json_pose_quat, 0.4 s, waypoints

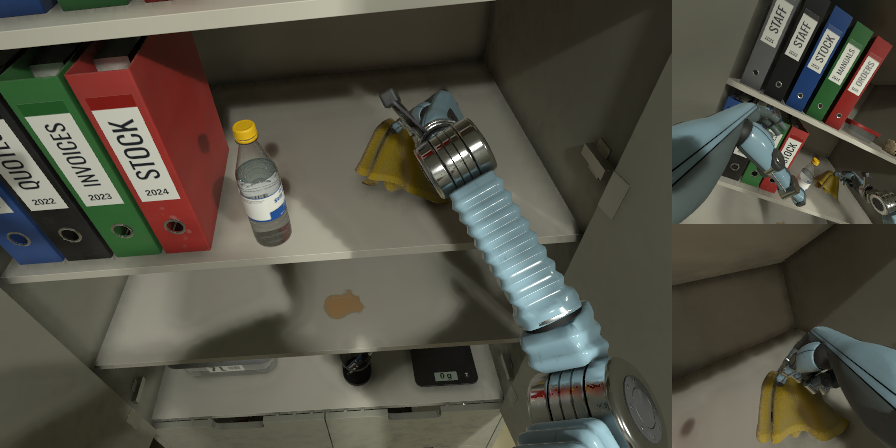R 684 -263 1428, 48 64 -60, 80 -60 0, 0, tips 17 80 123, 17 99 125, 7 71 75, -10 63 58, -22 63 51. L 321 208 1640, 26 -89 -37, -96 -22 -15, 108, tips 16 -23 126, 25 -155 127, 7 -155 127, -11 -156 122, -28 -156 103. Camera 83 -178 1826, 70 5 -72, -2 -100 -9
{"right": {"position": [0.684, -0.263, 1.428], "rotation": [0.199, -0.800, -0.400, -0.400], "gripper": 0.000, "thumb": [0.017, 0.080, 0.123], "index": [0.017, 0.099, 0.125], "middle": [0.007, 0.071, 0.075], "ring": [-0.010, 0.063, 0.058], "little": [-0.022, 0.063, 0.051]}, "left": {"position": [0.321, 0.208, 1.640], "rotation": [0.299, 0.617, -0.550, 0.476], "gripper": 0.108, "thumb": [0.016, -0.023, 0.126], "index": [0.025, -0.155, 0.127], "middle": [0.007, -0.155, 0.127], "ring": [-0.011, -0.156, 0.122], "little": [-0.028, -0.156, 0.103]}}

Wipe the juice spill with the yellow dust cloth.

{"right": {"rotation": [0.200, -0.800, -0.401, -0.399], "thumb": [0.018, 0.092, 0.118], "index": [0.021, 0.081, 0.120], "middle": [0.007, 0.070, 0.071], "ring": [-0.010, 0.065, 0.057], "little": [-0.021, 0.062, 0.052]}}
